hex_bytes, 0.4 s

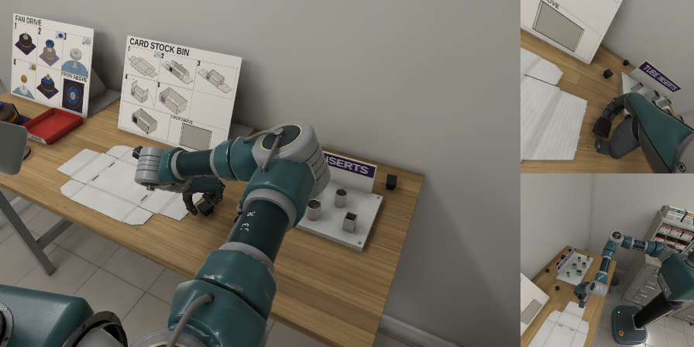R -169 675 651, 0 100 0, 71 0 71, 44, tips 15 17 124, 23 75 125, 6 75 125, -10 40 67, -21 39 59. Base. Camera 1567, -3 66 75, 100 4 0

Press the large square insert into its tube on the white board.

7F8801825800800800AE080183B8008007AF8007FF7AF800800800800800800800800800800
